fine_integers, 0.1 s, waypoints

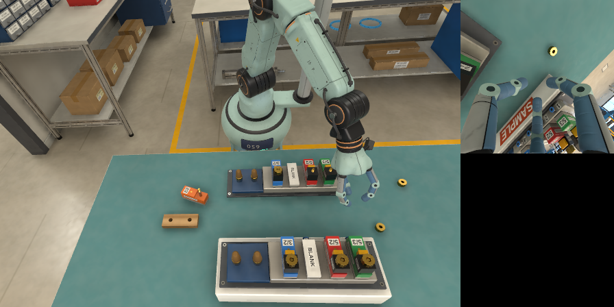R 466 247 106, 39 19 -90, 89 18 43, 37, tips 0 -27 146, 23 13 147, -23 13 147. Base. Camera 857 -22 758, -65 -8 -76, -3 100 -8
46556,24723,10643,17982,22600,6003,3679,0,-2666,14633,2278,1272,14684,-2283,1332,14687,0,0,0

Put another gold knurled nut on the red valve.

47119,25861,10184,16251,23714,5708,3670,0,-2675,14632,2286,1282,14679,-2283,1372,14682,-34,-25,-2
